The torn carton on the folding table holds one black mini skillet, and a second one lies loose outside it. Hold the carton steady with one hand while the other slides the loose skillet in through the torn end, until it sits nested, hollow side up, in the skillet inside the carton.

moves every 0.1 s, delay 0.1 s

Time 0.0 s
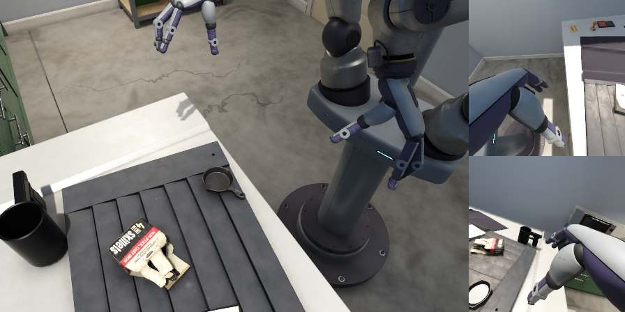C549 R477604424485592464410472466106t516488636i528615637m505616638r482616634 L563612350458589484423474558106t517512636i528385637m505384638r482384634

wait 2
Lr501510502
Lr504541499
Lr506569479
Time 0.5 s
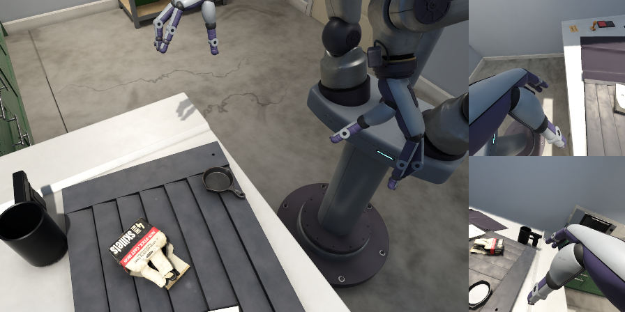C549 R477604424485592464410472466106t516488636i528615637m505616638r482616634 L563612350458589484423474558106t517512636i528385637m505384638r483386634

Lr505568459
Lr503540464
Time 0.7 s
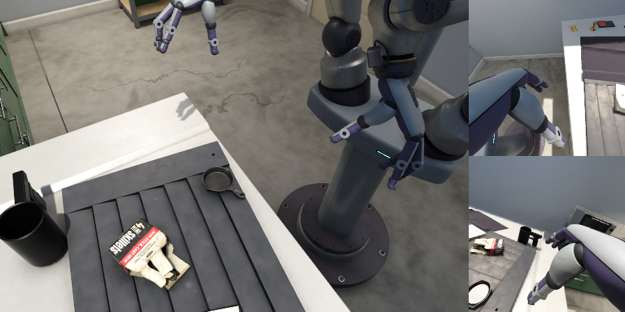C549 R477604424485592464410472466106t516488636i528615637m505616638r482616634 L563612350458589484423474558106t517512636i528385637m505384638r486427632

hold
Lr500505490
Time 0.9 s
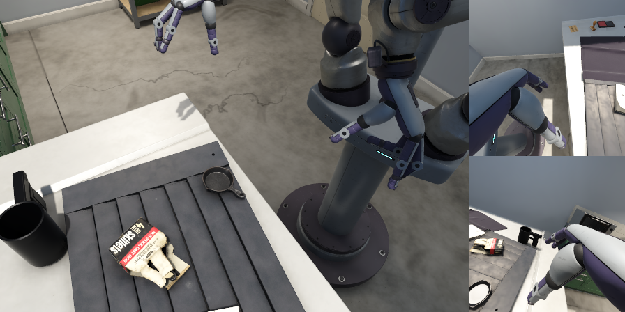C549 R477604424485592464410472466106t516488636i528615637m505616638r482616634 L563612350458589484423474558106t516512636i528385637m506384638r489464601

Lr500503491
R498502497501498500500t500506501i499494501m500494500r501494500 L498501502499502500500t500494501i499506501m500506500
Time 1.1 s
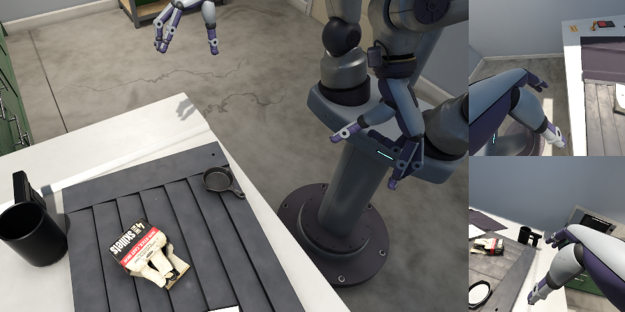C549 R477604424485592464410472466106t516488636i528615637m505616638r482616634 L563612350458589484423474558106t517512636i528385637m506384638r489467595

R496505493502496499500t500511501i499489501m500488500r501488500 L494502504499504499500t500489501i499511501m500512500
R492510487503492498500t500512501i499488500m500488500r501488500 L488505507498507497500t500488501i499512500m500512500
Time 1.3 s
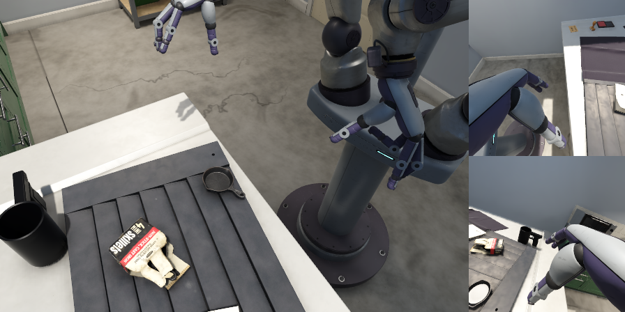C549 R477604424486592464410472465106t516489636i528613638m506614638r483614634 L563613351458589484423474559106t517511636i528387638m506386638r489469589

R489513481505487498500t500512500i499490500m500488500r501489500 L483508511496512496500t500488500i499510500m500512500
R487515478505484497500t500511500i499490500m500488500r501489500 L480511513494515496500t500489500i499510500m500512500
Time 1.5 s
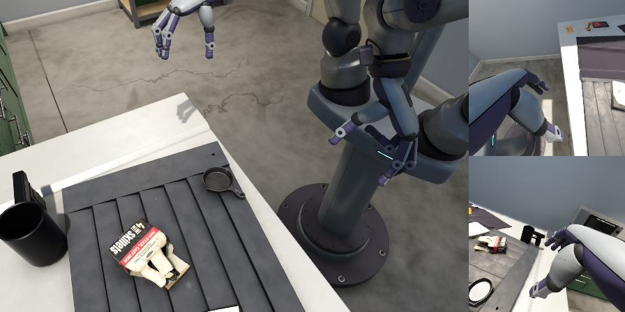C549 R475606421489593466412475459090t517498637i527604638m506605638r483605634 L560614352459590485426477563090t517502637i527396638m506395638r489469588

R486515478505483497500t500511500i499489500m500488500r501489500 L481512513494516496500t500489500i499511500m500512500
R485515477504483498500t500511500i499490500m500488500r501489500 L481513513494516495500t500488500i499510500m500512500
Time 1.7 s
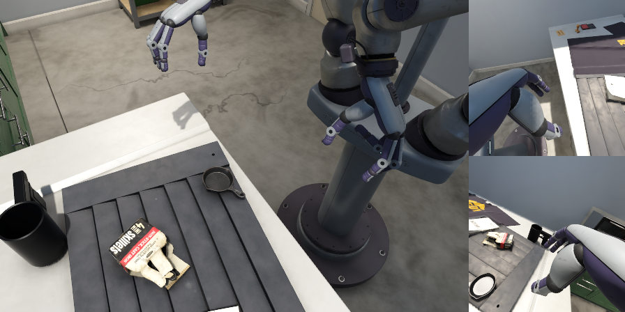C549 R473610417495595469417479448077t517505637i527598638m505598638r484599634 L556616355460591486433482572077t517495637i527401638m506402638r489469588

R486515476503483499500t500510500i499490500m500495500r501490500 L481514513494516495500t500489500i499510500m500512500
R485517474501483500500t500502500i500496500m500495500r500495500 L481514512495516496500t500490500i499511500m500512500
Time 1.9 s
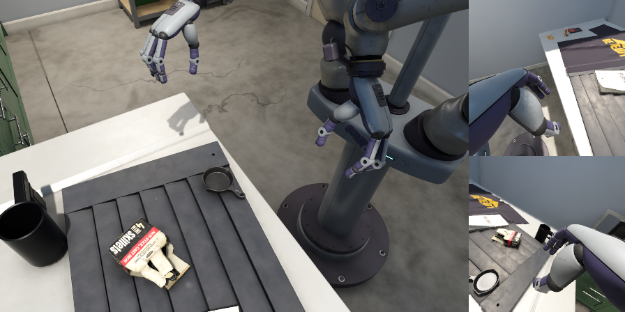C549 R470613412501596472425482437063t517512637i526591638m505590638r485592634 L552619358462592486442488580063t517488637i526409638m506410638r489469588

R483519471499483501500t500502500i500496500m500496500r500497500 L481514512495516496500t500491500i499512500m500512500
R482522468496484504500t500499500m500499500 L482515512494516495500t500491500i499513500m500512500
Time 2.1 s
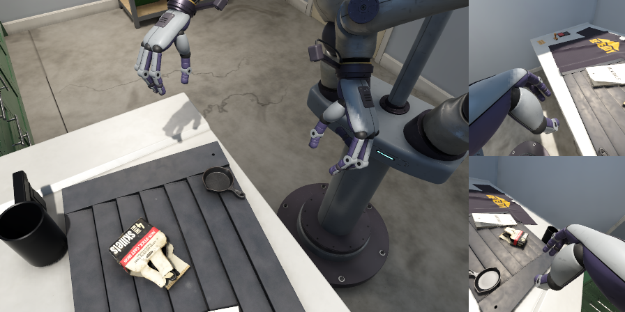C549 R467617407505596474434484427054t517516637i526586638m506588638r485586634 L548622360464592487451493587049t517482637i526415638m505418638r489469588

R482524467493486507500t500505499i500495499m500499499 L483514512494515495500t500490500i499507500m500505500
R482524469491491509500t500502500i500499500m500499500 L484513510495514496500t500491500i499507500m500505500
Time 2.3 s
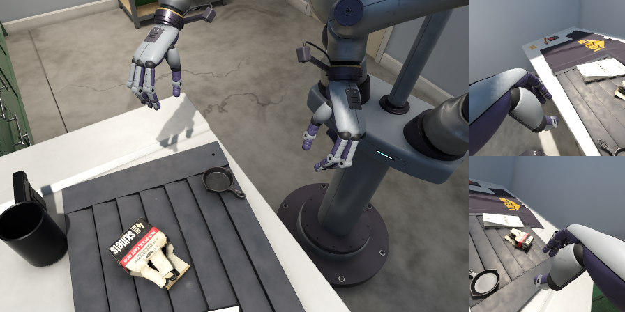C549 R463622399506596472444480420053t517516637i526585638m505585638r485586634 L544625363466593487462499593036t517476637i525423638m506425638r489469588

R485520476491497510500t500503500i500499500m500498500 L486512509496512497500t500497499i500504499m500503499r500501499
R489518481492499510500t500499500i500501500m500499500 L488511508496512497500t500499500m500502500r500501500
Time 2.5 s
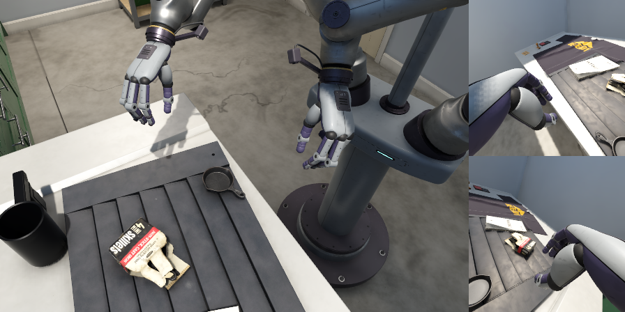C549 R458627392503594466452472417049t517518637i525583638m505585638r485586634 L540628365468594487473504596026t517470637i524427638m506428638r489469588

R490519483492501510500t500499500i500501500 L488511508496512497500t500499500i500502500m500501500
R491519482492502511500t500499500 L487512509496512497500t500494499i500503499m500502499r500500498
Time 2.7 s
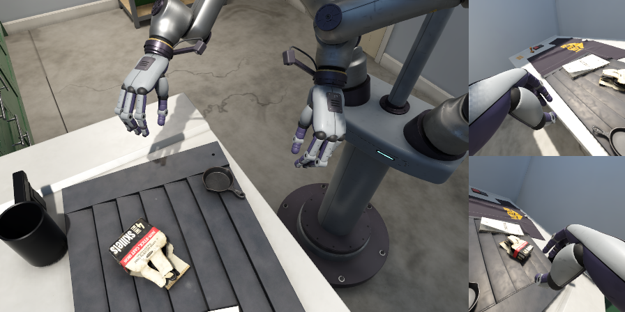C549 R456631387497592460455463419049t517519637i525583638m505584638r485586634 L537631367469594487482508598023t517469637i524430638m506430638r489470588

R491520481492503512500 L486513510496513497500t500498500i500499500m500501500r500499500
R489523479491505513500 L485515510495514496500i500499500
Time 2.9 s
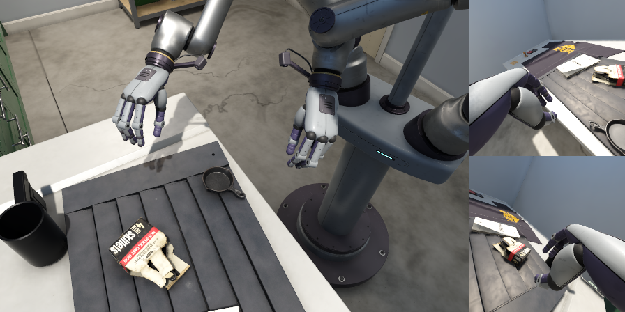C549 R453635383489588454458454422050t517518637i525584638m505584638r485586634 L534633369470595487491511599020t517468637i524431638m506430638r489470588

R489523480492506513500 L485516510494515495500m500499501r500500501
R492518485494505509500 L484516511494516496500m500499500
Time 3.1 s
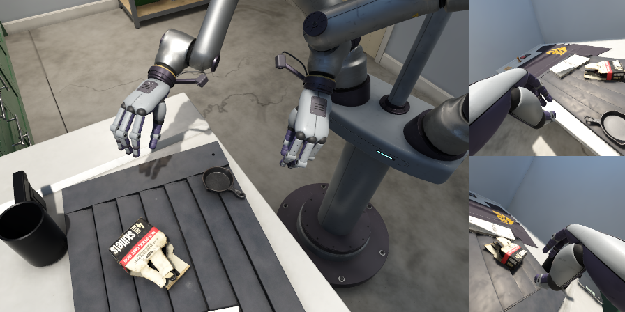C549 R451640378480583449460445427050t517518637i525584638m505584638r485586634 L531637371472595486502515599020t517467637i524430637m505431638r489469588

R495511492497503505500 L484516511495516496500
R497505496499501503500 L484517511495516495500
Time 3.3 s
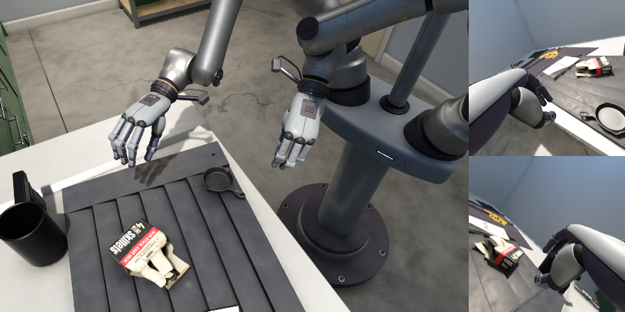C549 R448644374472579445461439431050t517518637i525584638m505584638r485586634 L527640373473595485515519597020t517467637i524430638m505430638r489469588

L485517511494516496500
R500500500 L485518511494516496500
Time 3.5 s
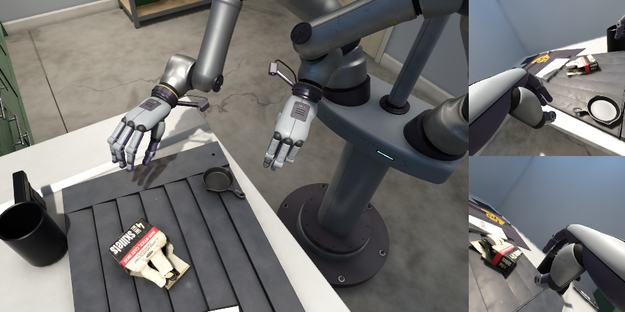C549 R448645373470578445462437432050t517518637i525584638m505584638r485586634 L524644376476596484527522594021t517467637i524430638m505430638r489469588

L485518510495515496500
L485518510495516496500
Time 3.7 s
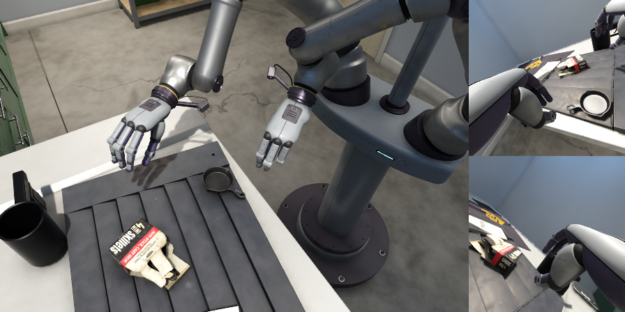C549 R448645373469578445462437432050t517518637i525584638m505584638r485586634 L521648378477596483539526588021t517467637i524430638m505430638r489469588

L487518510495516496500
L488519510495515496500
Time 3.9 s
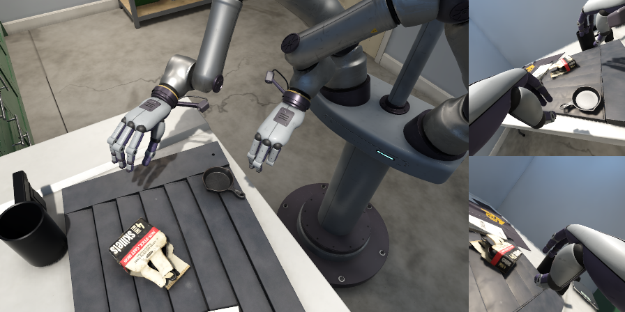C549 R448645373469578445462437432050t517518637i525584638m505584638r485586634 L517652380478596482551527582021t517467637i524430638m506430638r489469588

L489518509495514496500
L492514506496510497500
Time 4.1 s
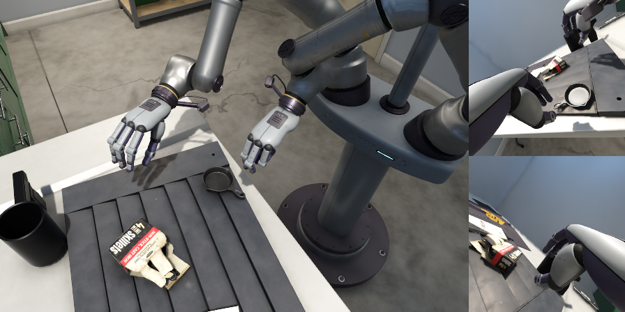C549 R448645373469578445462437432050t517518637i525584638m505584638r485586634 L514656382479596480561529574021t517467637i524430638m505430638r489469588

L496508503498506499500
L498504502
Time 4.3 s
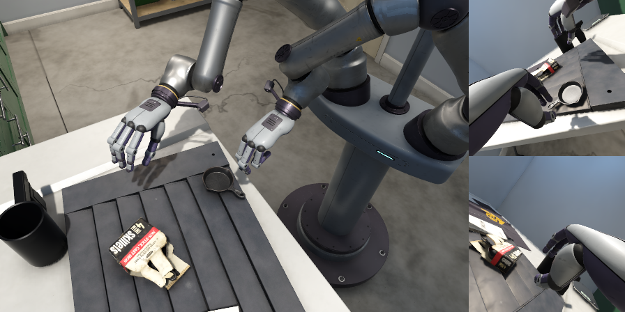C549 R448645373469578445462437432050t517518637i525584638m505584638r485586634 L512659384480596479567529568021t517467637i524430638m506430638r489469588

L499501500500501500500
hold
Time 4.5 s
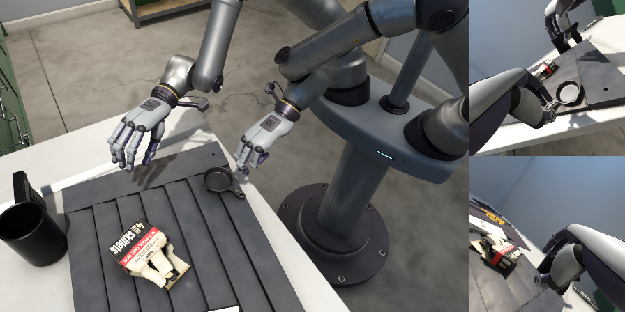C549 R448645373469578445462437432050t517518637i525584638m506584638r485586634 L512660384480596479569529566021t517467637i524430638m505430638r489469588

hold
L495502502
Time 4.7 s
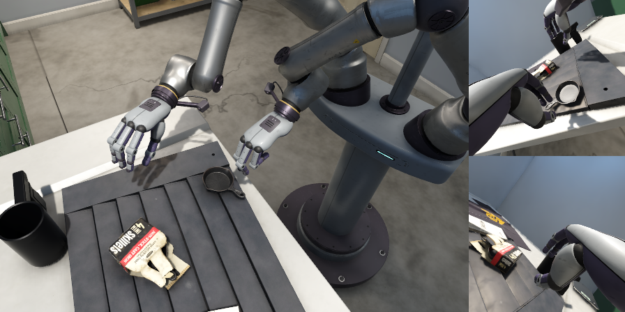C549 R448645373469578445462437432050t517518637i525584638m506584638r485586634 L512660384480596479569529566021t517467637i524430638m506430638r489469588

L489504504
L481508507
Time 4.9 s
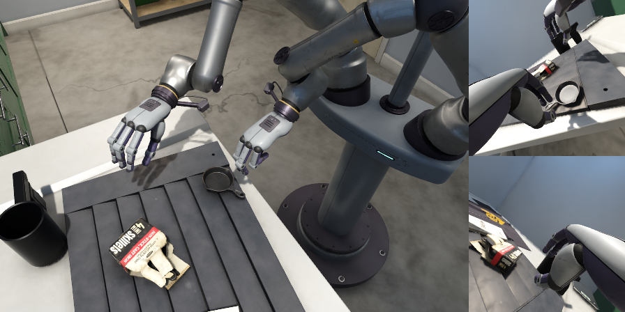C549 R448645373469578445462437432050t517518637i525584638m506584638r485586634 L511661384480596479569529566021t517467637i524430638m505430638r489469588

L475511509500501500500
L479514508
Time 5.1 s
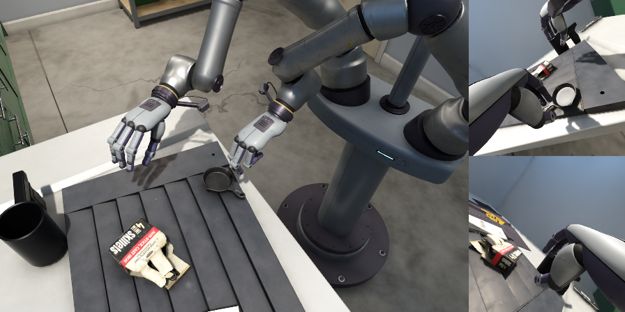C549 R448645373469578445462437432050t517518637i525584638m506584638r485586634 L507662386480596479569529566021t517467637i524430638m506430638r489469588

L485514505
L489512500
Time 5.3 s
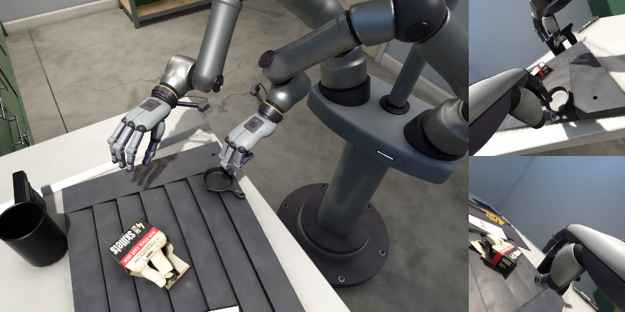C549 R448645373469578445462437432050t517518637i525584638m506584638r485586634 L502665388480596479570529565021t517467637i524430638m506430638r489469588

L490509496
L490505491
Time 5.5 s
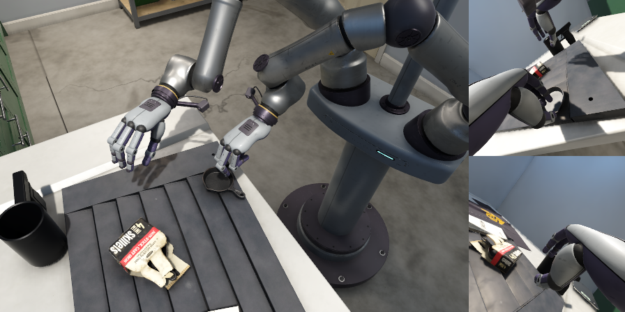C549 R448645373469578445462437432050t517518637i525584638m506584638r485586634 L499668388480596479570529565021t517467637i524430638m506430638r489469588

L489502488
L491503488t500499500
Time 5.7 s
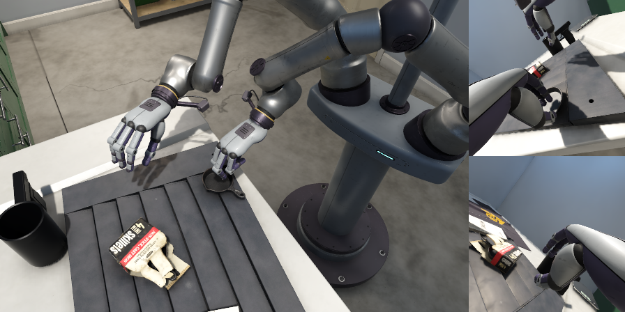C549 R448645373469578445462437432050t517518637i525584638m505584638r485586634 L497669386480596479570529565021t517467637i524430638m506430638r489469588

L493505491
hold
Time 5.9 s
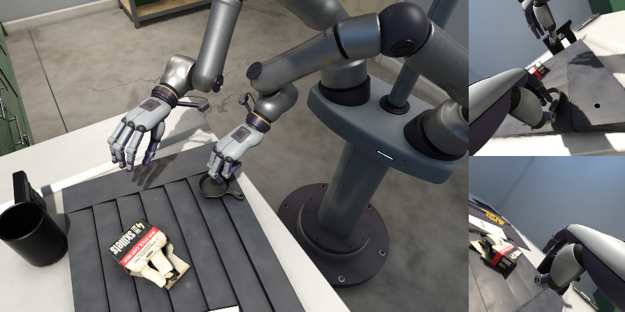C549 R448645373469578445462437432050t517518637i525584638m506584638r485586634 L495670384480596479570529565021t517467637i524430638m506430638r489469588

hold
hold
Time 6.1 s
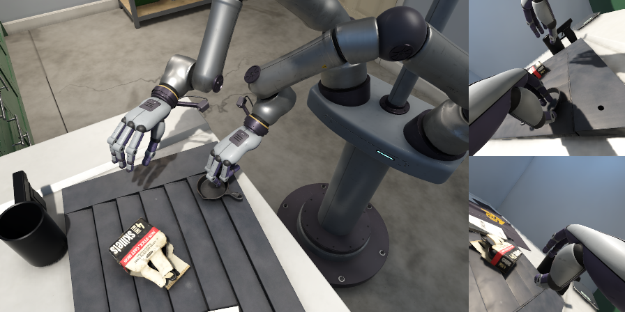C549 R448645373469578445462437432050t517518637i525584638m506584638r485586634 L494671383480596479570529565021t517467637i524430638m505430638r489469588

L500500500t500497500i500502500m500502500
Lt500494500i500504500m500505500
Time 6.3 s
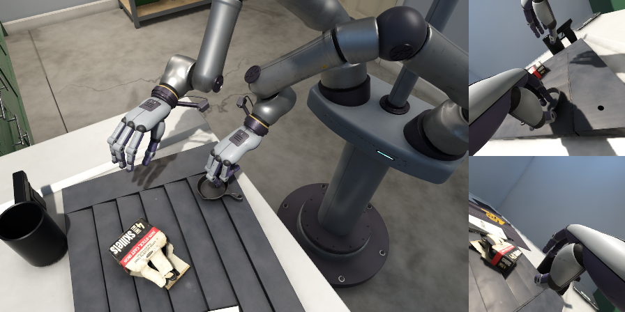C549 R448645373469578445462437432050t517518637i525584638m506584638r485586634 L494671383480596479570529565020t517467637i524430638m506430638r489469588

Lt500499500i500504500
Li500504500m500505500
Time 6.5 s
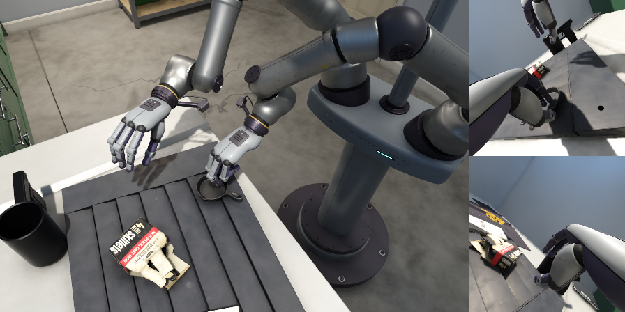C549 R448645373469578445462437432050t517518637i525584638m506584638r485586634 L494671383480596479570529565015t517464637i524433638m506433638r489469588

Li500504500m500505500
Li500505500m500505500
